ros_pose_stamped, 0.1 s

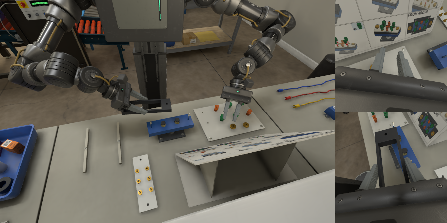R 440 7 963, -4 76 -64, 100 6 1, 59. L 473 355 916, 72 -26 -64, -34 -94 0, 28. Camera 867 91 1429, -64 2 -76, 2 100 0
right_pose: {position: {x: 0.4395, y: 0.0073, z: 0.9633}, orientation: {x: -0.621, y: -0.661, z: -0.291, w: 0.305}}
right_gripper: {position: 0.0593}
left_pose: {position: {x: 0.4728, y: 0.3554, z: 0.9158}, orientation: {x: 0.892, y: -0.158, z: 0.417, w: 0.075}}
left_gripper: {position: 0.0284}

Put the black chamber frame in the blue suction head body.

right_pose: {position: {x: 0.4178, y: 0.0201, z: 0.9579}, orientation: {x: -0.577, y: -0.699, z: -0.270, w: 0.324}}
right_gripper: {position: 0.0494}
left_pose: {position: {x: 0.4727, y: 0.3555, z: 0.9157}, orientation: {x: 0.892, y: -0.158, z: 0.417, w: 0.075}}
